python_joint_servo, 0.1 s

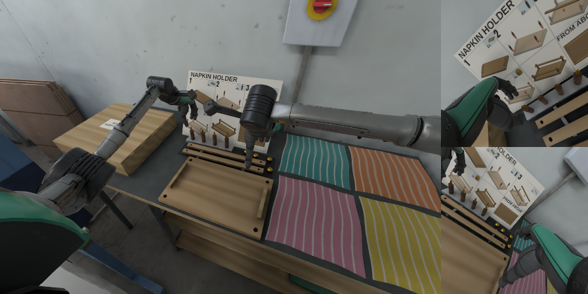R joints 97 11 -95 95 -126 83 -92, 493 92 193, 0 0 -100, 100 0 0, 96, tips 15 -12 123, 21 106 124, 4 106 125, -13 107 122, -28 104 102. L joints 50 39 -20 66 43 -67 0, 649 401 129, 1 0 -100, -100 0 -1, 41, tips 15 -19 124, 24 -75 126, 6 -75 125, -10 -40 66, -21 -39 59. Torso joints 286. Base. Head 22 38. Camera 116 32 547, 68 30 -67, 37 -93 -3
right.servo_j([1.689, 0.183, -1.656, 1.656, -2.191, 1.443, -1.603])
right.gripper.move(0.096)
right.move_thumb(0.015, -0.012, 0.123)
right.move_index(0.021, 0.106, 0.124)
right.move_middle(0.004, 0.106, 0.125)
right.move_ring(-0.013, 0.107, 0.122)
right.move_little(-0.028, 0.104, 0.102)
left.servo_j([0.877, 0.673, -0.355, 1.157, 0.749, -1.175, -0.005])
left.gripper.move(0.041)
left.move_thumb(0.015, -0.019, 0.124)
left.move_index(0.024, -0.075, 0.126)
left.move_middle(0.006, -0.075, 0.125)
left.move_ring(-0.010, -0.040, 0.066)
left.move_little(-0.021, -0.039, 0.059)
torso.move(0.286)
base.move(0.000, 0.000, 0.000)
head.move(0.384, 0.663)

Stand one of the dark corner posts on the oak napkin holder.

left.servo_j([0.874, 0.671, -0.355, 1.152, 0.747, -1.167, -0.007])
left.gripper.move(0.040)
left.move_thumb(0.015, -0.021, 0.124)
left.move_index(0.024, -0.073, 0.126)
left.move_middle(0.006, -0.073, 0.125)
left.move_little(-0.021, -0.039, 0.060)
head.move(0.387, 0.660)
